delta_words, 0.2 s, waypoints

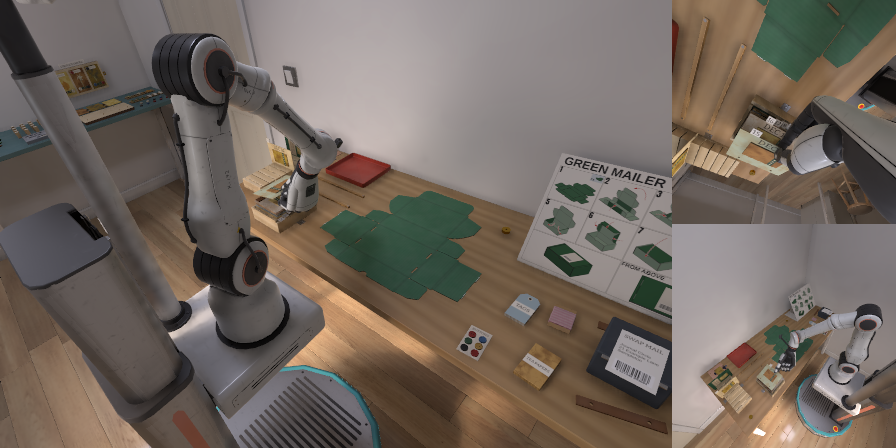R -224 620 1019, -67 31 68, 15 95 -28, 0, tips 21 60 175, 23 76 178, 9 64 89, -15 61 79, -31 59 72. Base. Camera 749, -6 60 80, 99 10 0

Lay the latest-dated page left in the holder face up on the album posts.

R left 2 down 5 away 2 tipaway 0t505527489i506471486m500500500r500500499l501500500 B500500500
